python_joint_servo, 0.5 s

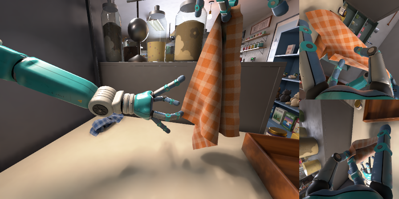R joints 115 32 -76 94 79 -100 -52, 490 -42 416, 60 -22 -77, -51 63 -58, 0, tips 0 -6 125, 85 0 118, 0 3 126, -76 0 122. L joints 68 52 -92 97 -129 -24 100, 500 46 188, 30 -95 -10, 93 27 24, 34, tips 0 24 123, 96 0 109, 0 -24 123, -92 0 112. Torso joints 526. Base. Head 17 17. Camera 165 28 315, 91 28 -30, 30 -95 0
right.servo_j([2.014, 0.553, -1.327, 1.635, 1.378, -1.752, -0.913])
right.gripper.move(0.000)
right.move_thumb(0.000, -0.006, 0.125)
right.move_index(0.085, 0.000, 0.118)
right.move_middle(0.000, 0.003, 0.126)
right.move_ring(-0.076, 0.000, 0.122)
left.servo_j([1.181, 0.908, -1.606, 1.688, -2.260, -0.427, 1.741])
left.gripper.move(0.034)
left.move_thumb(0.000, 0.024, 0.123)
left.move_index(0.096, 0.000, 0.109)
left.move_middle(0.000, -0.024, 0.123)
left.move_ring(-0.092, 0.000, 0.112)
torso.move(0.526)
base.move(0.000, 0.000, 0.000)
head.move(0.302, 0.299)

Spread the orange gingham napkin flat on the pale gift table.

right.move_thumb(0.000, 0.013, 0.113)
right.move_middle(0.000, -0.024, 0.111)
left.servo_j([1.172, 0.860, -1.582, 1.670, -2.238, -0.392, 1.713])
left.move_index(0.097, 0.000, 0.108)
left.move_ring(-0.096, 0.000, 0.108)
head.move(0.301, 0.300)
